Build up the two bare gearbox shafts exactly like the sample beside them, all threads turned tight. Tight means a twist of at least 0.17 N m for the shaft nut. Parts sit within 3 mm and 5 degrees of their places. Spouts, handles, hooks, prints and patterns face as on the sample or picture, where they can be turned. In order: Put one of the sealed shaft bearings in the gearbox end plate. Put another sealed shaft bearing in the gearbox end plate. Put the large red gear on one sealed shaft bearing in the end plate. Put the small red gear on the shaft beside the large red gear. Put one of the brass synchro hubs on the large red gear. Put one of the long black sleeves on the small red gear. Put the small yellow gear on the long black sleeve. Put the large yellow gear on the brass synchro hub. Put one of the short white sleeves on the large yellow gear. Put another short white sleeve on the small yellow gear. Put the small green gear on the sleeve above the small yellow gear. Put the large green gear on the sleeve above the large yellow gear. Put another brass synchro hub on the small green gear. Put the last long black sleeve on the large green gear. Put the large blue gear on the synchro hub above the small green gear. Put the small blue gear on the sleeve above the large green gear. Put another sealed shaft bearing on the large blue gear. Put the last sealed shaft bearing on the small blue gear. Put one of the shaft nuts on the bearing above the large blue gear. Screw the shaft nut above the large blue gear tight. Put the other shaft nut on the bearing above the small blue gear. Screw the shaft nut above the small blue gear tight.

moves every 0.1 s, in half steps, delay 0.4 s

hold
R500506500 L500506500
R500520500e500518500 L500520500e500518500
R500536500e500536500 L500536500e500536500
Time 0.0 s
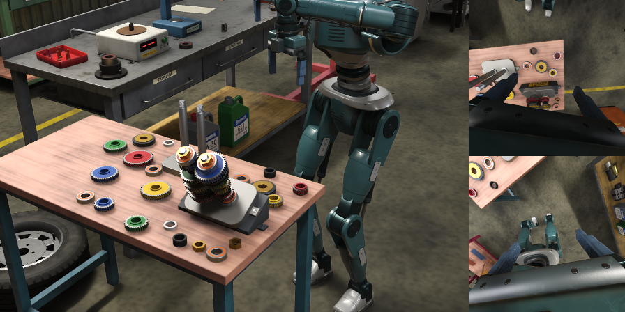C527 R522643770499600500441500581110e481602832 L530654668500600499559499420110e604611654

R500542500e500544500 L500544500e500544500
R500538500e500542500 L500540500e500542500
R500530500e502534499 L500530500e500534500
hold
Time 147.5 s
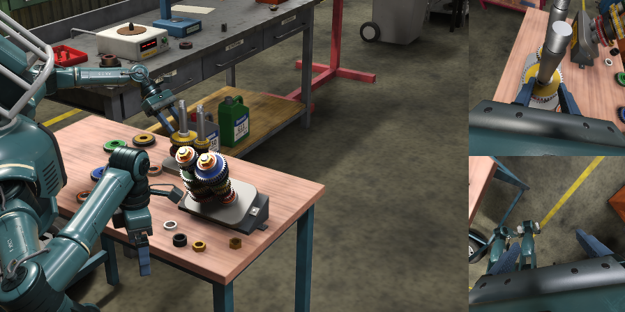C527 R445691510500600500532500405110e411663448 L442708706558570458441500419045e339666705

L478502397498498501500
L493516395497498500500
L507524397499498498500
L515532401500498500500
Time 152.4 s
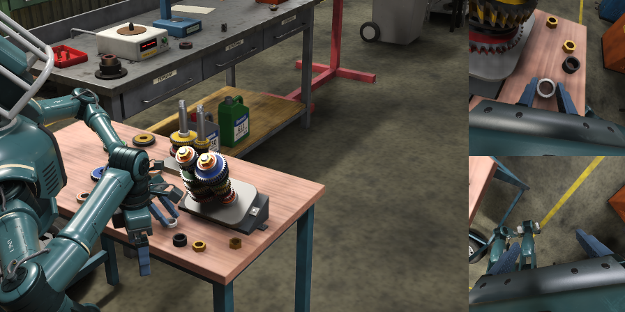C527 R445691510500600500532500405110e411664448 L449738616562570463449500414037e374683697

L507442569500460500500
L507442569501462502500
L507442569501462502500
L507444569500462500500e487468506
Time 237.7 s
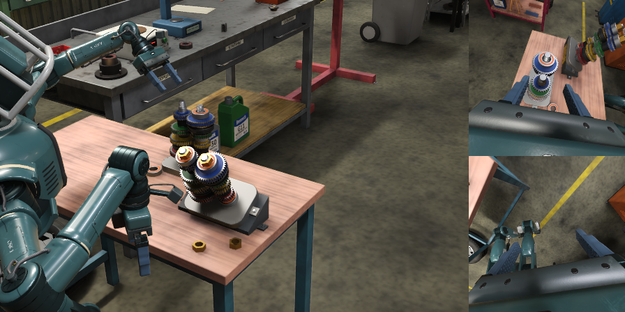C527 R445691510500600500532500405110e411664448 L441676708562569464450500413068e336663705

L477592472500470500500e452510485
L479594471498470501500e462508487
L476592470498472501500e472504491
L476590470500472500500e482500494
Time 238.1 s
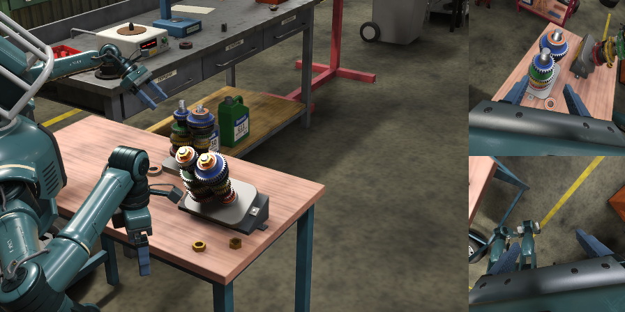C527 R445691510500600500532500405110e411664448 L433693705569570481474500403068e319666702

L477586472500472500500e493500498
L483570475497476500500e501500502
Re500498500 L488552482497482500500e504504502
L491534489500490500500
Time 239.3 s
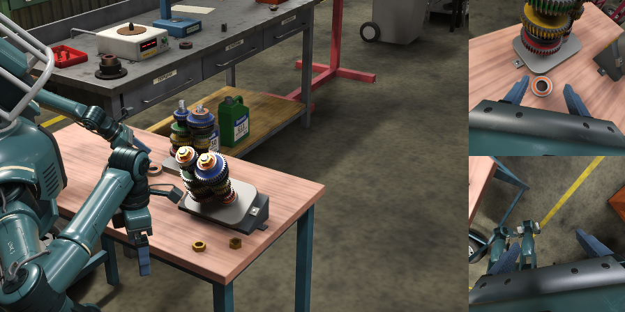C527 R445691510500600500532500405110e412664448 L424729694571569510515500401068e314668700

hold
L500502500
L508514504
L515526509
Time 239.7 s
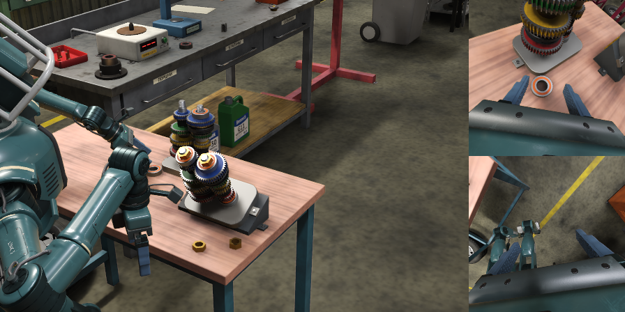C527 R445691510500600500532500405110e412664448 L424730694571569511515500401068e314668700

L518540509
L515550509
L509544505
L503532500
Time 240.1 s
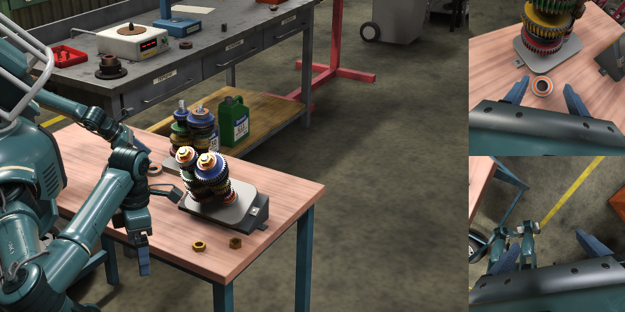C527 R445691510500600500532500405110e412664448 L425731695571569511515500401068e316668701

L500516500
hold
hold
L500500500498500501460
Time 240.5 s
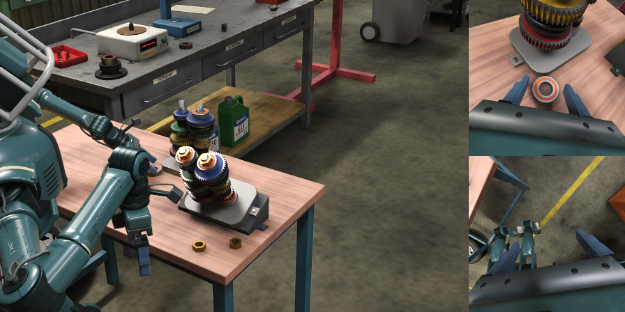C527 R445691510500600500532500405110e412664448 L428740696571569511515500401068e322670702

L500500500500500500460
L500500500500500500460
L499500498500500500460
L500500500500500500490
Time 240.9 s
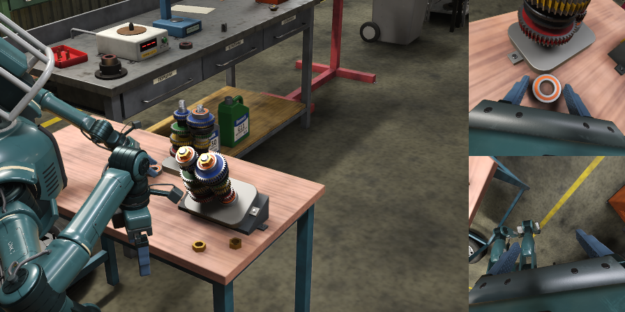C527 R445691510500600500532500405110e412664448 L428742697571569511515500401068e322670702

L500500500500500500490
L500500500500500500490
hold
hold
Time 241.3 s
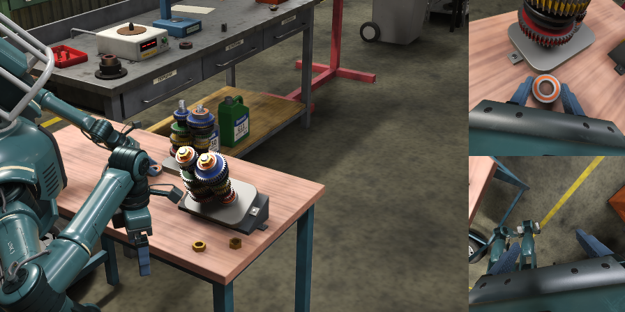C527 R445691510500600500532500405110e412664448 L428742696571569511515500401054e322670702

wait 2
L500484500
L501464502
L504434502
L507408502500498500500
L511394504
L512390506502498499500
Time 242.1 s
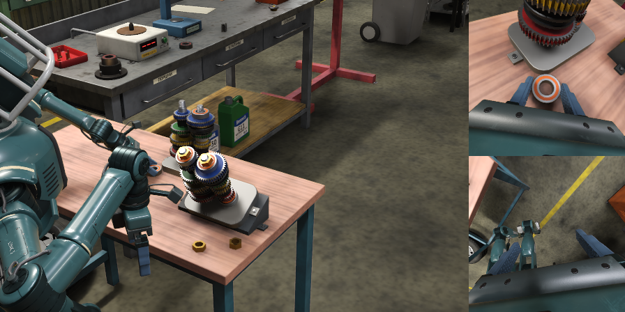C527 R445691510500600500532500405110e412664448 L428741696571570511515500401054e321670702

L515390506502498499500
L515390506500496500500
L515390506
L515390506502498499500
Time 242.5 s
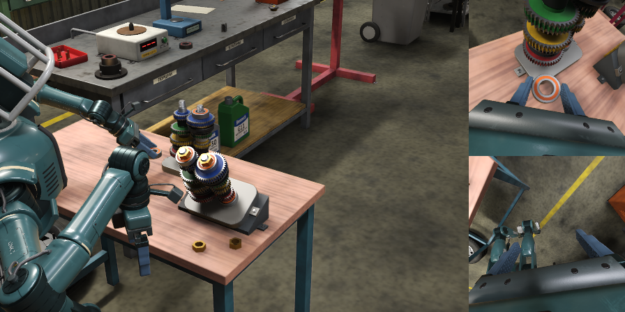C527 R445691510500600500532500405110e412664448 L429720697571570511516499401054e316667701

L518390506502496499500
L523396510500494500500
L545424518500490500500e564482512
L567458526502486499500e576478511
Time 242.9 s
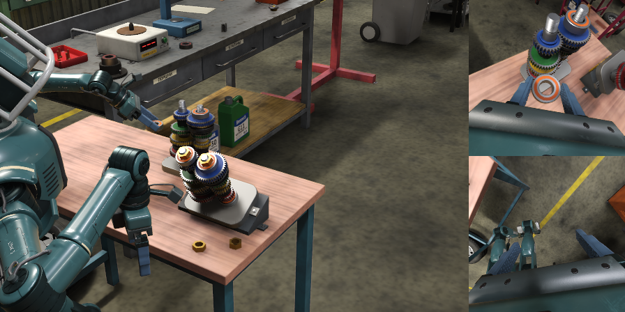C527 R445691510500600500532500405110e412664448 L432696698570570512518499402054e320667702

L570494526502486499500e569486509
L556514522502488499500e552496504
L537520514500492500500e530496502
L522514508499494498500
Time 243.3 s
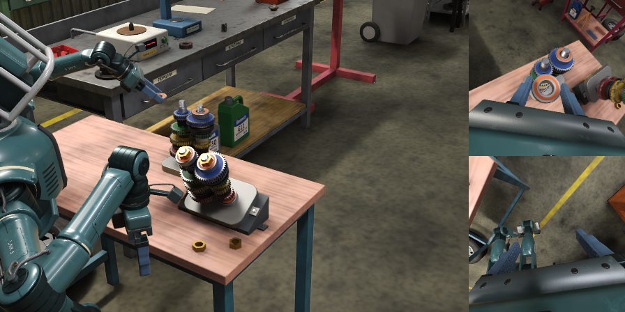C527 R445691510500600500532500405110e412664448 L439677701570570517524500403054e333663705

L512506506
L507504502
hold
hold
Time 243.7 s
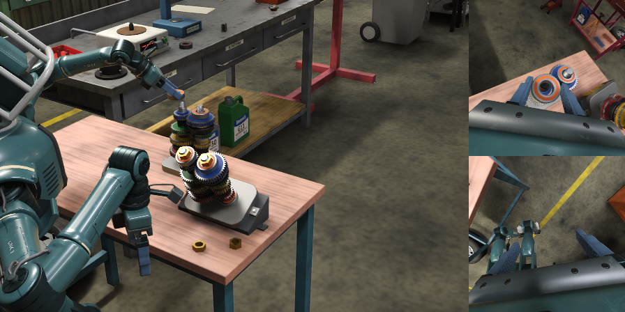C527 R445691510500600500532500405110e412664448 L450679705568570522531500405054e341662705

hold
L505504503
L511512504
L507520502
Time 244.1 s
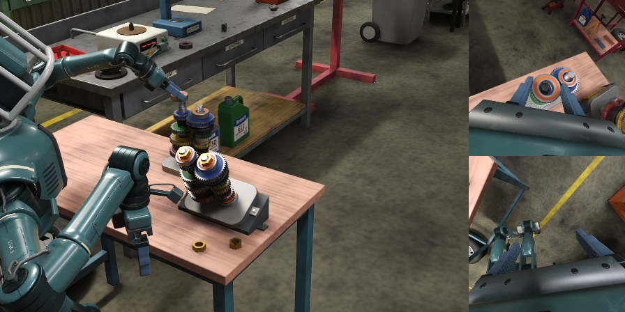C527 R445691510500600500532500405110e412664448 L451680705568570522532499405054e342662705

L503526500
L500528500
L499528498
L499524498
L502518499
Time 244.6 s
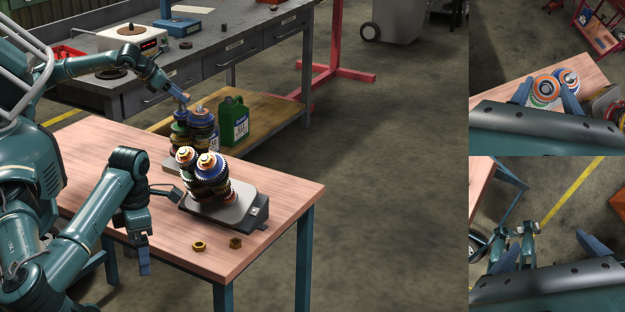C527 R445691510500600500532500405110e412664448 L453683706568570523532499405054e343663705

L502520499501500502500
L502528499
L502536499
L502544499
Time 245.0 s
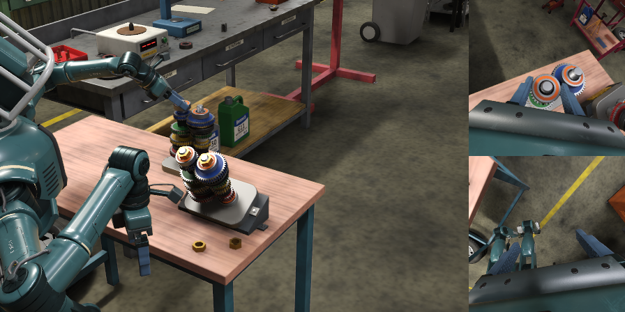C527 R445691510500600500532500405110e412664448 L453688706569569523532499405054e342664705

L502552499
L503560497
L504568499
L503572497
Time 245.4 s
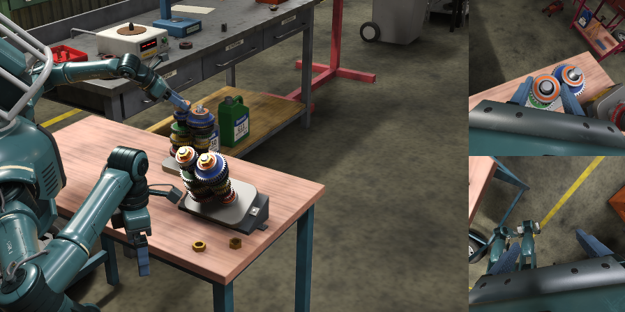C527 R444691509500600500532500405110e412664448 L453688706570567524532501405054e341664705

L505564496
L505566496
L505566496
hold
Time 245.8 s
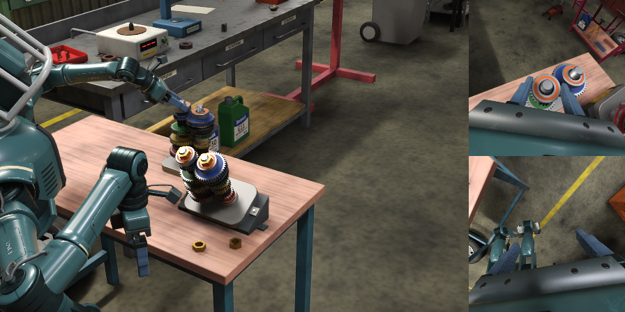C527 R444691509500600500532500405110e412664448 L453690706571566525532501405054e341665705

hold
L505568496
L505570496
hold
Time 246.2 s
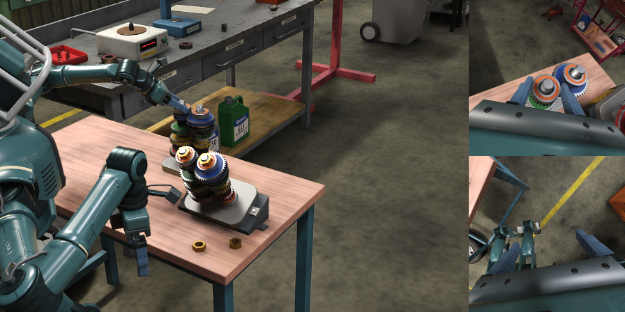C527 R444691509500600500532500405110e412664448 L453691706572565525533501405054e341665705

hold
L505536496
L505510496493502516510
L505502496494502512504
L505500496498500504507
hold
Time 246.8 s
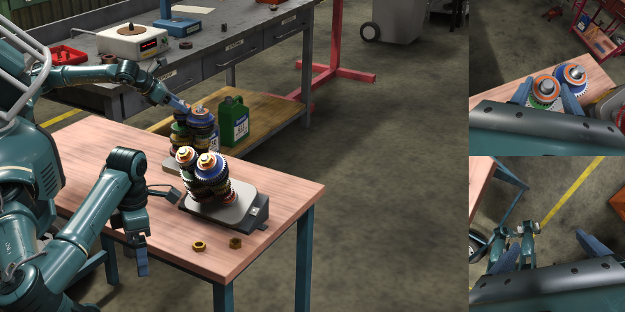C527 R444691509500600500532500405110e412664448 L453691706572564526533501405054e341666705

L499496498
L490490498
L479480494
L461464480
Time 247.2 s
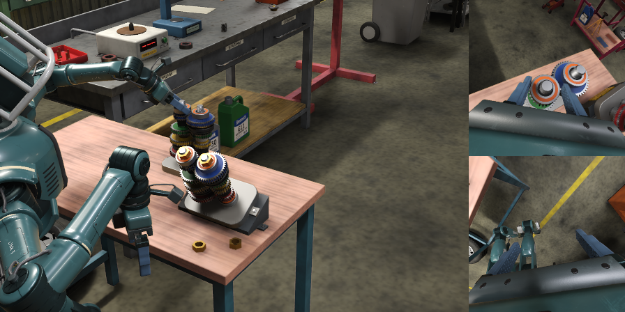C527 R445691510500600500532500405110e412664448 L454691705569569523532500405063e343665705

L451454462500502500500
L458470436498504501500
L475494412498504501500
L494516400498504501500e526492500
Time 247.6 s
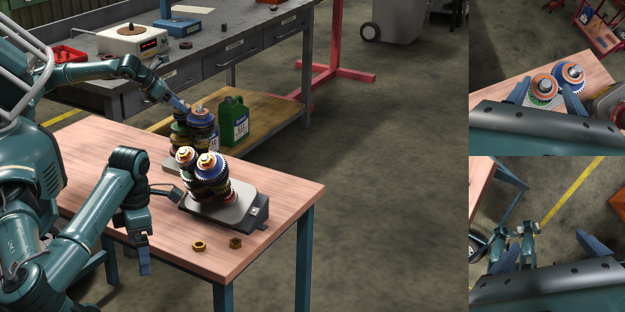C527 R445691510500600500532500405110e412664448 L451688704568569523532500405063e340664705

L505528398500504500487e540488501
L509534400500506500500e550494501
L508534401498506501500
L506534400500506503500
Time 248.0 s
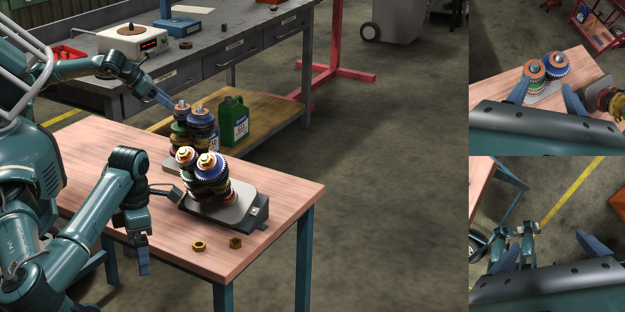C527 R445691510500600500532500405110e412664448 L443683689569569522530500405063e339663705

L508532398500506500500
L508534398500504500500
L508534401498504501500e592500477
L508532401498506501500e596502466
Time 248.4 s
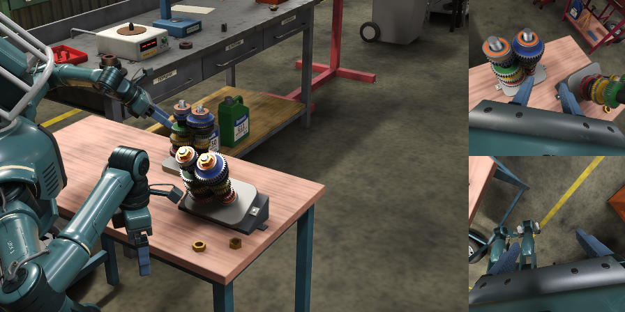C527 R445691510500600500532500405110e412664448 L445690667569570519527500404050e352662705

L508530401500506500500e597504460
L508532401500506500500e599510448
L509534400500506500500e597510439
L508532401
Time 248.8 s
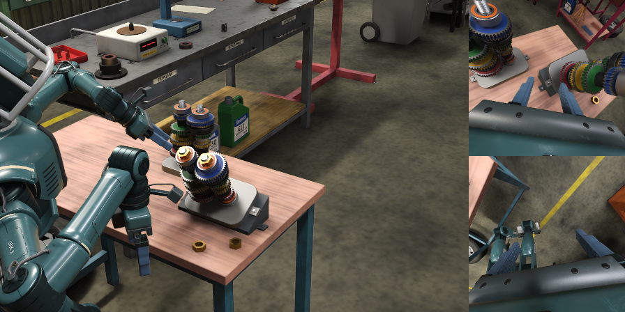C527 R445691510500600500532500405110e412664448 L447697645570570517523500403050e372663700

L506532400500504500500
L508532401500506500500
L509534403498506501500
L516538405498506501500e559520414
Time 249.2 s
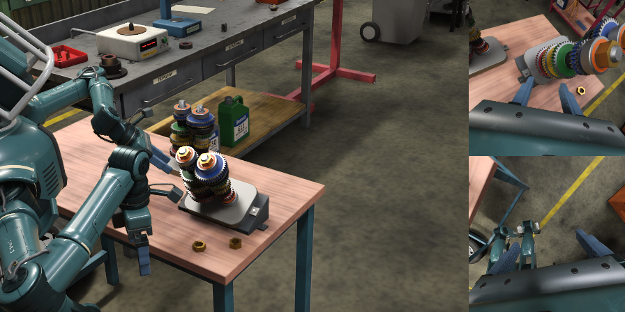C527 R445691510500600500532500405110e412665449 L449704623571569514520500402050e394665687

L525546413
L542558440500504500500
L555566469
L552558491
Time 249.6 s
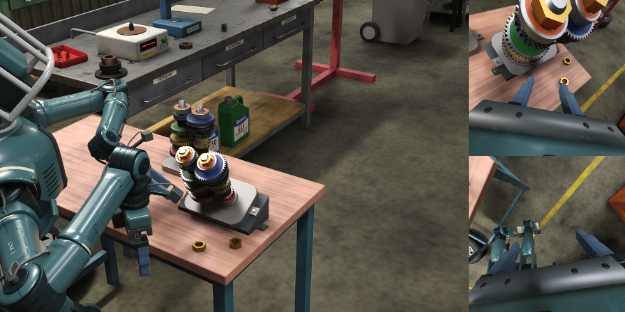C527 R445691510500600500532500405110e412664449 L451711602571570512516500401050e409670668

L541544503
L528528506
L518518506
L511510504
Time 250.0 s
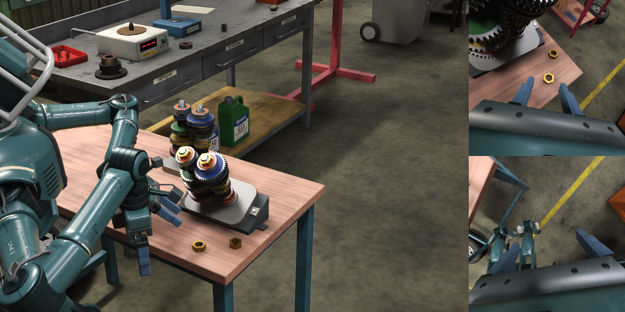C527 R445691510500600500532500405110e412664448 L460723591571570511515500401050e414677659

L506506501
hold
hold
hold
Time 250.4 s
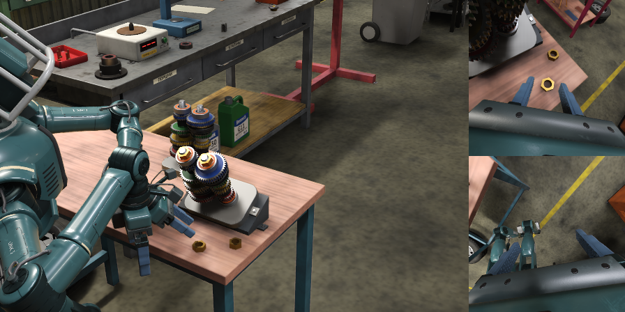C527 R445691510500600500532500405110e412664448 L466729591571570510514500401050e413679659

L506506501
L512516498500502500500
L518528493500504500500
L521538494500504500500e503510487
L516540495
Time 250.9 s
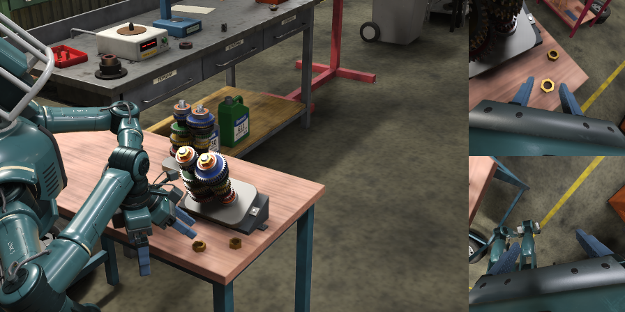C527 R445691510500600500532500405110e412664448 L466730591571570510514500401050e413679659

L509536495
L503528497
L503518500
L500510500
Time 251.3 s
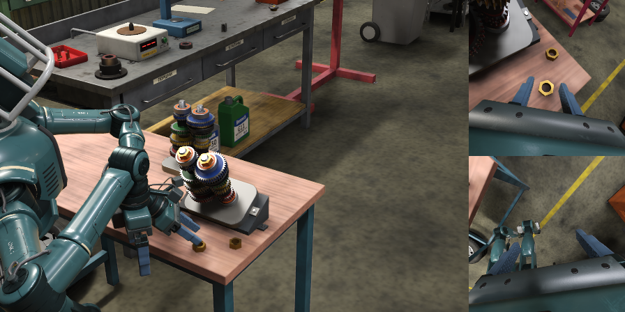C527 R445691510500600500532500405110e412664448 L470736590571570509512500401050e414682657

hold
hold
L500500500500500500460
L500500500500500500460
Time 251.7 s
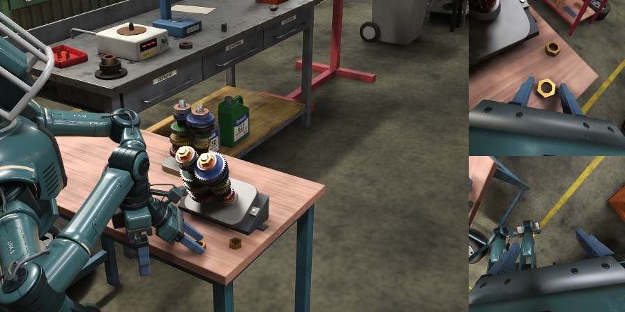C527 R445691510500600500532500405110e412664448 L471742590571570509512500401050e413685656

L500500500500500500460
L500500500500500500462
hold
hold
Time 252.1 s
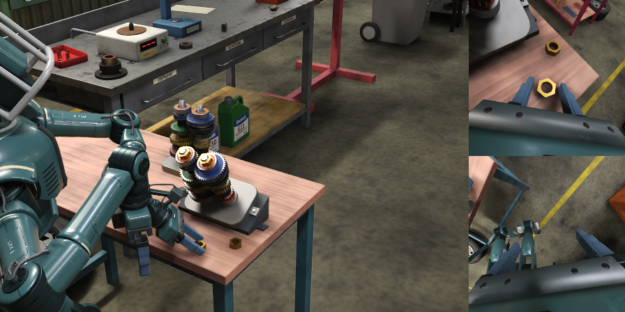C527 R445691510500600500532500405110e412664448 L471742590571569509512500401042e413685656

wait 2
L494486499
L486472499
L465454498
L444440494
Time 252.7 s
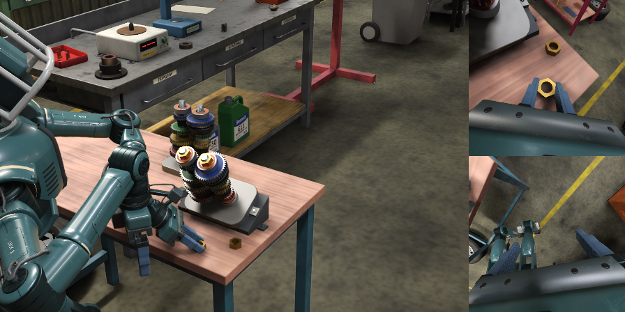C527 R445691510500600500532500405110e412664448 L471742590571569509512500401031e413685656

L441424494
L452412495500500500500e505452506
L472402497
L487396497
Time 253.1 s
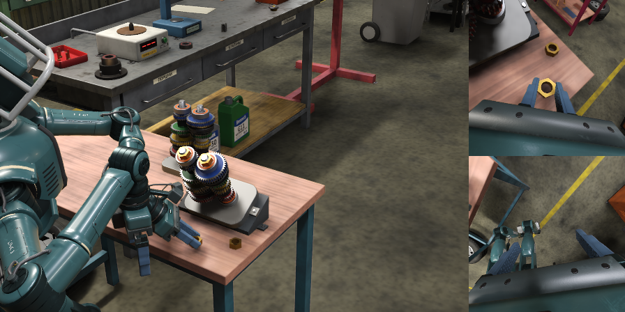C527 R445691510500600500532500405110e412664448 L467736590571570509512500401031e413683657

L497392500
L500392500
L503394500
L503396500
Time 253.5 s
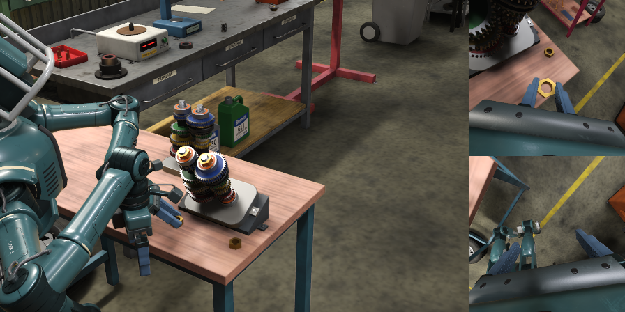C527 R445691510500600500532500405110e412664448 L457718588572569508511500401031e414673659

L502396506
L503400516
L506420546
L509448575e462478561
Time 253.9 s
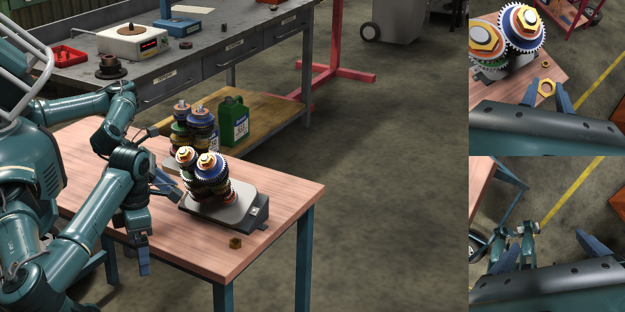C527 R445691510500600500532500405110e412664448 L456692588571570508511500401031e414659659

L510476595500498497500
L511494602
L510504605
L511504606500498500500
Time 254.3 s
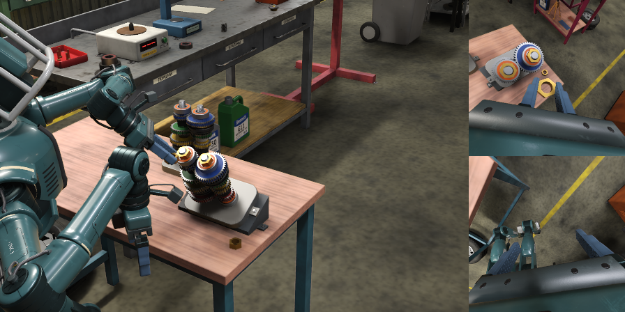C527 R445691509500600500532500405110e412664448 L457673595571570508511500401031e409651666

L510504605
L510502605
L510502605500498500500
L510502605
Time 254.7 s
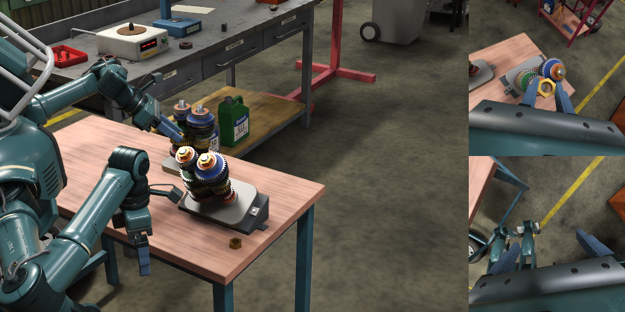C527 R445691510500600500532500405110e412664448 L459671617572569509512500401031e396656684

L510504605502498499500
L510502605502498499500
L510502605
L510502605500498500500e447504520
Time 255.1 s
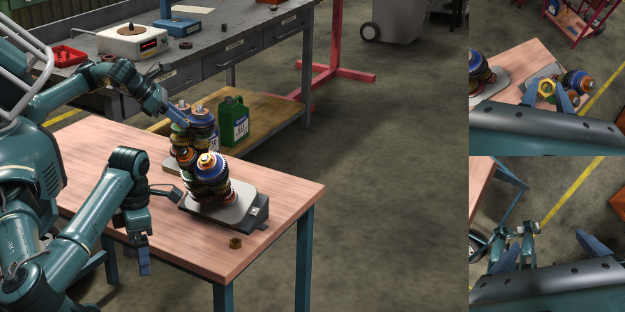C527 R445691510500600500532500405110e412664448 L462672640571570509513499401031e381661695

L510502605
L510500605502498499500
L509504603
L510506598
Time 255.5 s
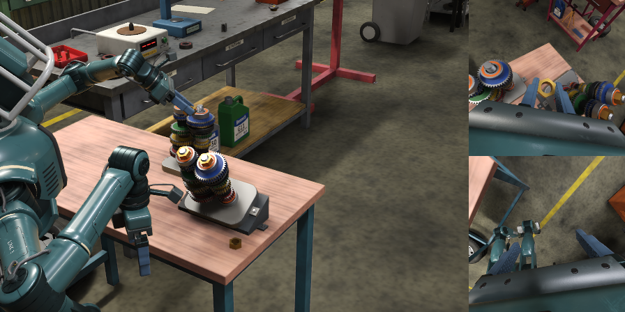C527 R445691510500600500532500405110e412664448 L463673660571569510514500401031e371664700

L508516576500498500500
L505526547
L500528523
L499522508
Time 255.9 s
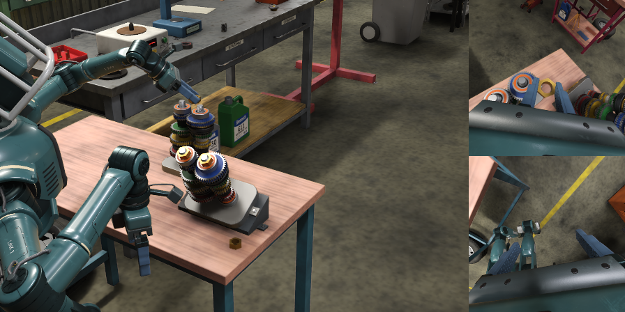C527 R445691510500600500532500405110e412664448 L466674686571570511515500401031e361665703

L500514500
L502508499
hold
hold
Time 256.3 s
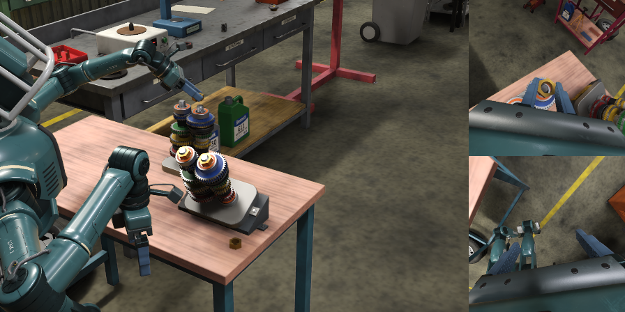C527 R445691510500600500532500405110e412664448 L467679695571570511515500401031e358667704

hold
L504506499
L508514501
L507520499
